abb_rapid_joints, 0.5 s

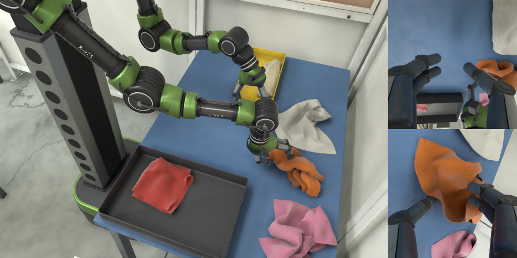R joints -14 34 54 0 -88 -14, 719 -40 40, 55 30 -78, 68 37 63, 43, tips 0 -29 145, 12 31 147, -12 32 147. L joints -13 6 106 -2 -66 -164, 571 91 117, 8 -17 -98, 100 0 8, 34, tips 0 26 146, 12 -25 146, -12 -25 146. Torso joints 663. Base. Camera 682 -713 892, -24 61 -75, 93 37 0
T_ROB_R: MoveAbsJ [-14.0,33.5,53.7,-0.4,-88.2,-14.4], vmax, fine, tool0;
T_ROB_R: g_MoveTo 43.3;
T_ROB_R: Set_thumb [0.0,-28.9,145.2];
T_ROB_R: Set_index [11.5,31.3,146.6];
T_ROB_R: Set_middle [-11.5,31.8,146.7];
T_ROB_L: MoveAbsJ [-12.9,6.3,106.0,-1.8,-66.5,-164.0], vmax, fine, tool0;
T_ROB_L: g_MoveTo 34.5;
T_ROB_L: Set_thumb [0.0,26.3,145.6];
T_ROB_L: Set_index [11.5,-25.5,146.3];
T_ROB_L: Set_middle [-11.5,-25.0,146.5];
Set_torso [663.3];
Set_base [0.0,0.0,0.0];

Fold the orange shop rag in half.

T_ROB_R: MoveAbsJ [-14.1,34.7,51.4,-0.9,-89.4,-14.3], vmax, fine, tool0;
T_ROB_R: g_MoveTo 27.3;
T_ROB_R: Set_thumb [0.0,-21.2,145.2];
T_ROB_R: Set_index [11.5,22.0,146.6];
T_ROB_R: Set_middle [-11.5,22.5,146.7];
T_ROB_L: Set_thumb [0.0,26.7,145.3];
T_ROB_L: Set_index [11.5,-26.5,146.2];
T_ROB_L: Set_middle [-11.5,-25.5,146.3];
